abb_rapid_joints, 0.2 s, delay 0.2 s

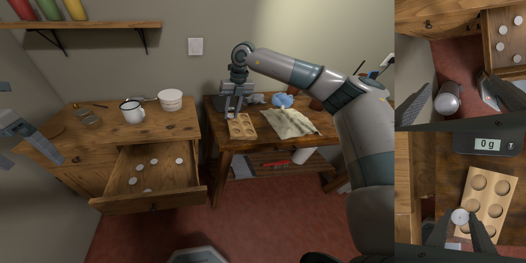R joints 96 39 -81 93 -84 102 -119, 638 -232 229, 0 1 -100, -9 -100 -1, 37. L joints 109 78 -84 123 107 -108 48, 423 438 266, 0 0 -100, 0 -100 0, 128. Torso joints 610. Base. Head -7 41. Camera 138 -9 590, 74 -9 -66, -12 -99 0
T_ROB_R: MoveAbsJ [96.1,39.2,-81.2,93.5,-84.3,101.8,-119.3], vmax, fine, tool0;
T_ROB_R: g_MoveTo 36.8;
T_ROB_L: MoveAbsJ [108.7,78.1,-84.0,123.0,107.0,-107.9,47.8], vmax, fine, tool0;
T_ROB_L: g_MoveTo 128.0;
Set_torso [610.0];
Set_base [0.0,0.0,0.0];
Set_head [-7.0,41.4];

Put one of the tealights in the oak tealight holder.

T_ROB_R: MoveAbsJ [96.4,41.8,-82.7,82.8,-86.8,101.7,-128.7], vmax, fine, tool0;
T_ROB_R: g_MoveTo 34.8;
Set_base [0.1,0.0,0.0];
